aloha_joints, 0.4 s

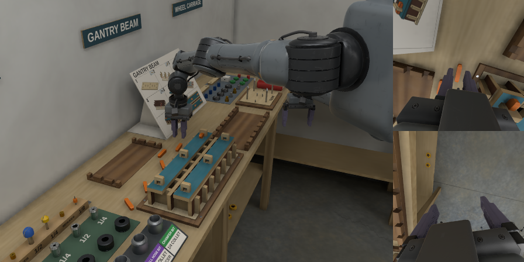R joints 21 3 -16 87 28 -109 13, 534 -196 899, 0 0 -100, -43 -90 0, 94. L joints 82 12 -120 29 -66 23 71, 652 281 906, 0 0 -100, -68 -73 0, 25. Torso joints 495. Base. Camera -483 755 1551, 80 -39 -46, -44 -90 -1
[1.438, 0.208, -2.103, 0.502, -1.158, 0.409, 1.242, 0.26, 0.373, 0.054, -0.282, 1.511, 0.491, -1.894, 0.226, 1.00, 0.495, 0.000, 0.000, 0.000]

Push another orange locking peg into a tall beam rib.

[1.349, 0.112, -2.244, 0.329, -1.069, 0.549, 1.264, 0.26, 0.374, 0.053, -0.282, 1.510, 0.491, -1.894, 0.226, 1.00, 0.495, 0.000, 0.000, 0.000]
